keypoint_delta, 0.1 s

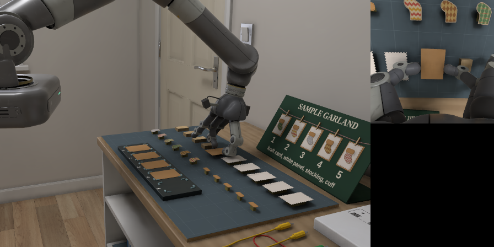R 113 402 1161, -21 97 -8, -41 -2 91, 47, tips 0 -36 157, 30 122 159, 0 34 160, -30 124 157. Base. Camera 427, 1 26 96, 100 -2 0

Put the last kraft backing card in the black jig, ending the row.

R500500500497499507503500493t500504500i500502498m500495500r500500500 B500500500
